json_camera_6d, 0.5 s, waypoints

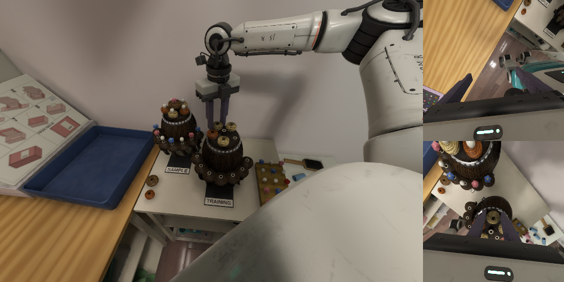R 19 -63 529, 0 70 71, 86 -36 36, 42. L -333 162 -36, 0 71 71, 83 -40 39, 128. Base. Head -34 45. Camera 600, 0 -71 -71
{"right": {"position": [0.019, -0.063, 0.529], "rotation": [-0.505, -0.614, 0.607, 0.863, -0.357, 0.357], "gripper": 0.042}, "left": {"position": [-0.333, 0.162, -0.036], "rotation": [-0.558, -0.588, 0.586, 0.830, -0.396, 0.394], "gripper": 0.128}, "base": [0.000, 0.000, 0.000], "head": [-0.593, 0.787]}

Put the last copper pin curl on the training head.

{"right": {"position": [0.017, -0.081, 0.510], "rotation": [-0.513, -0.613, 0.601, 0.858, -0.360, 0.365], "gripper": 0.042}, "left": {"position": [-0.333, 0.161, -0.035], "rotation": [-0.558, -0.588, 0.586, 0.830, -0.396, 0.393], "gripper": 0.128}, "base": [0.001, 0.000, -0.001], "head": [-0.585, 0.786]}
